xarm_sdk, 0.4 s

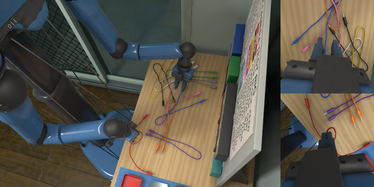R 312 -92 109, 13 27 -95, 89 -45 0, 3. L 462 192 102, -9 -33 -94, -97 26 0, 26. Base. Camera 599 -380 1156, -27 41 -87, 95 28 -16
right.set_servo_cartesian([311.9, -92.4, 108.8, -179.9, -17.3, 63.3])
right.set_gripper_position(26)
left.set_servo_cartesian([462.0, 192.0, 101.7, -179.8, -20.2, -105.2])
left.set_gripper_position(234)
base.move(0.0, 0.0, 0.0)

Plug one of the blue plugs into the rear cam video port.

right.set_servo_cartesian([317.1, -139.4, 57.6, -180.3, -17.3, 56.8])
right.set_gripper_position(0)
left.set_servo_cartesian([462.0, 192.0, 101.6, -179.8, -20.2, -105.2])
base.move(0.0, -0.1, 0.0)
